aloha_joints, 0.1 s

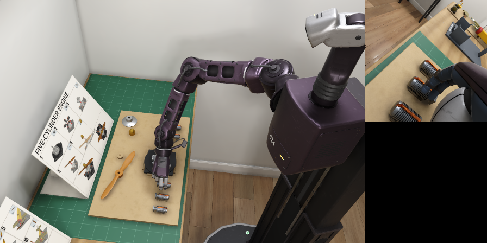R joints 60 52 -122 78 -15 18 65, 386 -229 57, 0 0 -100, 33 94 0, 48, tips 13 10 105, 20 72 106, 5 71 105, -8 34 56, -18 33 50. Torso joints 869. Base. Camera 549 476 1179, -20 -65 -73, -97 24 5
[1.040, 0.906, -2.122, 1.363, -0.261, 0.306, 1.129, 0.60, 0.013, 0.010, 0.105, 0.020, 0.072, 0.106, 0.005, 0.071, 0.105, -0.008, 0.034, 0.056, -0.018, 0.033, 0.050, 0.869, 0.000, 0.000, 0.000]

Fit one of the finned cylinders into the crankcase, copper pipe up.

[1.021, 0.900, -2.106, 1.347, -0.257, 0.308, 1.116, 0.52, 0.013, 0.011, 0.105, 0.020, 0.070, 0.106, 0.005, 0.070, 0.105, -0.008, 0.034, 0.055, -0.018, 0.033, 0.050, 0.869, 0.000, 0.000, 0.000]
